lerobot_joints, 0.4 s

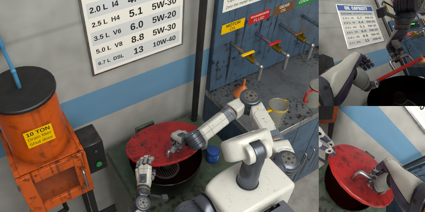R joints 97 19 -99 118 49 -90 102, 494 15 1056, 12 0 -99, 99 1 12, 1, tips 15 35 124, 21 51 125, 5 50 125, -12 54 121, -27 53 110. L joints -12 56 -13 131 -61 -4 124, 466 160 1051, 59 -63 -51, -56 14 -82, 47, tips 15 -16 124, 21 -77 126, 4 -78 125, -12 -78 122, -27 -80 109. Torso joints 748. Camera -423 619 2435, 62 -35 -71, -50 -86 -1
{"right_j1.pos": 96.7, "right_j2.pos": 18.8, "right_j3.pos": -98.5, "right_j4.pos": 118.3, "right_j5.pos": 49.5, "right_j6.pos": -89.7, "right_j7.pos": 101.9, "right_grip.pos": 1, "right_thumb_x.pos": 15.5, "right_thumb_y.pos": 34.7, "right_thumb_z.pos": 123.6, "right_index_x.pos": 21.2, "right_index_y.pos": 50.9, "right_index_z.pos": 125.1, "right_middle_x.pos": 4.6, "right_middle_y.pos": 50.4, "right_middle_z.pos": 125.0, "right_ring_x.pos": -12.0, "right_ring_y.pos": 53.9, "right_ring_z.pos": 121.1, "right_little_x.pos": -27.4, "right_little_y.pos": 52.7, "right_little_z.pos": 109.5, "left_j1.pos": -12.4, "left_j2.pos": 55.8, "left_j3.pos": -13.4, "left_j4.pos": 131.2, "left_j5.pos": -60.8, "left_j6.pos": -4.5, "left_j7.pos": 123.6, "left_grip.pos": 49, "left_thumb_x.pos": 15.3, "left_thumb_y.pos": -15.6, "left_thumb_z.pos": 123.8, "left_index_x.pos": 21.4, "left_index_y.pos": -77.0, "left_index_z.pos": 125.6, "left_middle_x.pos": 4.4, "left_middle_y.pos": -77.9, "left_middle_z.pos": 125.0, "left_ring_x.pos": -12.0, "left_ring_y.pos": -78.0, "left_ring_z.pos": 121.8, "left_little_x.pos": -27.3, "left_little_y.pos": -80.1, "left_little_z.pos": 108.9, "t1.pos": 748.3}

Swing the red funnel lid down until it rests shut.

{"right_j1.pos": 88.7, "right_j2.pos": 15.4, "right_j3.pos": -108.2, "right_j4.pos": 123.0, "right_j5.pos": 31.3, "right_j6.pos": -94.8, "right_j7.pos": 113.3, "right_grip.pos": 0, "right_thumb_x.pos": 17.0, "right_thumb_y.pos": 55.8, "right_thumb_z.pos": 115.6, "right_index_x.pos": 20.2, "right_index_y.pos": 41.8, "right_index_z.pos": 121.1, "right_middle_x.pos": 4.6, "right_middle_y.pos": 47.7, "right_middle_z.pos": 123.6, "right_ring_x.pos": -12.1, "right_ring_y.pos": 51.7, "right_ring_z.pos": 120.0, "right_little_x.pos": -25.8, "right_little_y.pos": 49.8, "right_little_z.pos": 108.6, "left_j1.pos": -32.0, "left_j2.pos": 48.2, "left_j3.pos": 14.9, "left_j4.pos": 134.8, "left_j5.pos": -57.5, "left_j6.pos": 12.3, "left_j7.pos": 123.7, "left_grip.pos": 49, "left_thumb_x.pos": 15.0, "left_thumb_y.pos": -15.4, "left_thumb_z.pos": 123.9, "left_index_x.pos": 21.3, "left_index_y.pos": -76.7, "left_index_z.pos": 125.1, "left_middle_x.pos": 4.4, "left_middle_y.pos": -78.0, "left_middle_z.pos": 125.0, "left_ring_x.pos": -11.9, "left_ring_y.pos": -78.2, "left_ring_z.pos": 121.8, "left_little_x.pos": -27.3, "left_little_y.pos": -79.7, "left_little_z.pos": 109.2, "t1.pos": 748.4}
